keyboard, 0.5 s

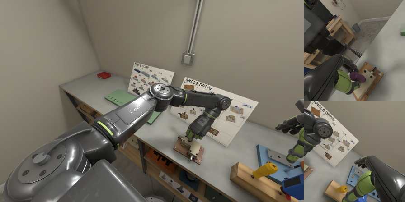R 407 293 156, 0 100 0, 58 0 81, 96, tips 15 -12 123, 21 106 124, 4 106 125, -13 107 122, -28 104 102. L 216 497 301, 0 100 -2, 82 2 57, 20, tips 16 -28 124, 24 -62 125, 6 -62 125, -10 -42 56, -22 -41 51. Base. Head 36 40. Camera 607, 0 64 77, 100 0 0

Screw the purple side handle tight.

L> z10 thumb 1 16 3 index 2 -14 2 middle 0 -12 3 ring 0 1 1 little 0 1 1
